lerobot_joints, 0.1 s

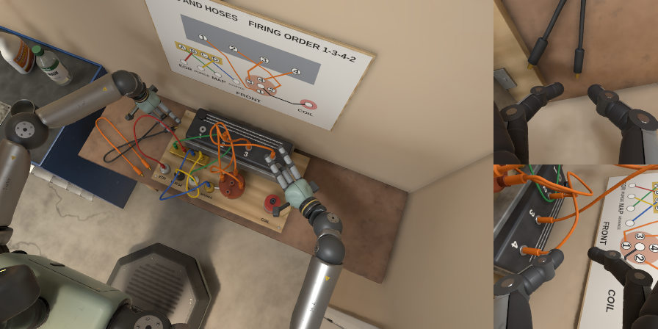R joints 48 79 -36 91 -47 40 61, 614 -368 290, 51 79 -34, 19 29 94, 26, tips 0 -23 144, 23 102 129, 0 21 147, -23 103 129. L joints 101 11 -121 52 -65 24 25, 723 141 93, 13 -6 -99, 35 94 -1, 26, tips 0 23 145, 23 -101 131, 0 -21 146, -23 -102 129. Torso joints 702. Base. Camera 308 -400 1309, 27 11 -96, 38 -93 0
{"right_j1.pos": 48.2, "right_j2.pos": 78.5, "right_j3.pos": -35.9, "right_j4.pos": 90.9, "right_j5.pos": -47.2, "right_j6.pos": 40.2, "right_j7.pos": 60.8, "right_grip.pos": 21, "right_thumb_x.pos": 0.0, "right_thumb_y.pos": -22.8, "right_thumb_z.pos": 144.5, "right_index_x.pos": 23.0, "right_index_y.pos": 102.1, "right_index_z.pos": 129.4, "right_middle_x.pos": 0.0, "right_middle_y.pos": 21.3, "right_middle_z.pos": 146.5, "right_ring_x.pos": -23.0, "right_ring_y.pos": 102.8, "right_ring_z.pos": 128.9, "left_j1.pos": 101.4, "left_j2.pos": 10.6, "left_j3.pos": -120.6, "left_j4.pos": 51.5, "left_j5.pos": -65.0, "left_j6.pos": 23.6, "left_j7.pos": 24.7, "left_grip.pos": 21, "left_thumb_x.pos": 0.0, "left_thumb_y.pos": 22.7, "left_thumb_z.pos": 144.8, "left_index_x.pos": 23.0, "left_index_y.pos": -100.7, "left_index_z.pos": 130.9, "left_middle_x.pos": 0.0, "left_middle_y.pos": -21.1, "left_middle_z.pos": 146.2, "left_ring_x.pos": -23.0, "left_ring_y.pos": -102.2, "left_ring_z.pos": 129.4, "t1.pos": 701.7, "forward.pos": 0.0, "left.pos": 0.0, "turn_left.pos": 0.0}

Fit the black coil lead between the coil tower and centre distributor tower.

{"right_j1.pos": 48.3, "right_j2.pos": 78.4, "right_j3.pos": -35.9, "right_j4.pos": 90.7, "right_j5.pos": -47.3, "right_j6.pos": 40.2, "right_j7.pos": 60.7, "right_grip.pos": 21, "right_thumb_x.pos": 0.0, "right_thumb_y.pos": -23.2, "right_thumb_z.pos": 144.6, "right_index_x.pos": 23.0, "right_index_y.pos": 101.4, "right_index_z.pos": 130.0, "right_middle_x.pos": 0.0, "right_middle_y.pos": 22.1, "right_middle_z.pos": 146.7, "right_ring_x.pos": -23.0, "right_ring_y.pos": 102.4, "right_ring_z.pos": 129.4, "left_j1.pos": 98.3, "left_j2.pos": 7.5, "left_j3.pos": -122.4, "left_j4.pos": 45.1, "left_j5.pos": -63.7, "left_j6.pos": 25.8, "left_j7.pos": 22.8, "left_grip.pos": 21, "left_thumb_x.pos": 0.0, "left_thumb_y.pos": 23.1, "left_thumb_z.pos": 145.0, "left_index_x.pos": 23.0, "left_index_y.pos": -103.4, "left_index_z.pos": 128.3, "left_middle_x.pos": 0.0, "left_middle_y.pos": -21.5, "left_middle_z.pos": 146.1, "left_ring_x.pos": -23.0, "left_ring_y.pos": -102.2, "left_ring_z.pos": 129.3, "t1.pos": 701.7, "forward.pos": 0.0, "left.pos": 0.0, "turn_left.pos": 0.0}
